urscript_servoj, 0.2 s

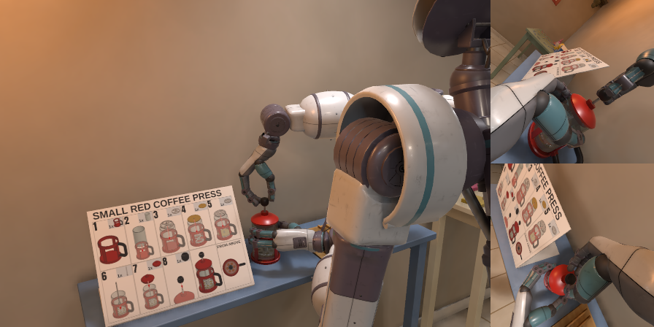R joints 108 6 -92 88 78 -73 34, 637 241 210, -22 -26 -94, 61 71 -34, 32, tips 22 32 153, 33 84 155, 9 84 154. L joints 20 8 -28 111 -76 -90 160, 623 236 107, 93 34 -13, 35 -94 1, 81, tips 22 -8 153, 29 -107 154, 6 -112 154. Torso joints 495. Base. Camera -525 583 699, 93 -23 -29, -25 -97 -3
servoj([1.8933, 0.1110, -1.6088, 1.5374, 1.3619, -1.2804, 0.5954]) # right
rq_move(187) # right
set_thumb([0.022, 0.032, 0.153]) # right
set_index([0.033, 0.084, 0.155]) # right
set_middle([0.009, 0.084, 0.154]) # right
servoj([0.3509, 0.1473, -0.4869, 1.9403, -1.3297, -1.5663, 2.7842]) # left
rq_move(82) # left
set_thumb([0.022, -0.008, 0.153]) # left
set_index([0.029, -0.107, 0.154]) # left
set_middle([0.006, -0.112, 0.154]) # left
set_torso([0.495])
set_base([0.000, 0.000, 0.0000])

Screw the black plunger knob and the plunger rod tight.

servoj([1.8657, 0.1037, -1.5812, 1.4908, 1.4753, -1.2465, 0.1058]) # right
rq_move(188) # right
set_index([0.033, 0.084, 0.154]) # right
servoj([0.3479, 0.1475, -0.4873, 1.9363, -1.3296, -1.5656, 2.7885]) # left
rq_move(113) # left
set_thumb([0.024, -0.028, 0.152]) # left
set_index([0.030, -0.093, 0.154]) # left
set_middle([0.007, -0.107, 0.154]) # left
set_torso([0.496])
set_base([0.000, 0.000, 0.0001])
